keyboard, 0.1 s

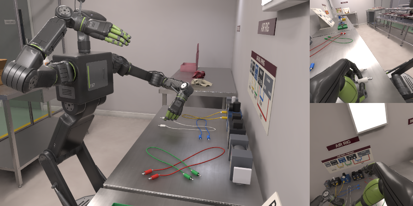R -154 39 1092, 55 56 62, 78 -10 -61, 96, tips 15 -12 123, 21 106 124, 4 106 125, -13 107 122, -28 104 102. L 60 497 1358, -47 88 9, 21 1 98, 2, tips 18 -34 107, 19 -56 108, 7 -44 63, -10 -42 56, -22 -41 51. Base. Camera 520, 0 28 96, 100 0 0

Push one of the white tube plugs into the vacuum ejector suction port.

L> r11 x2
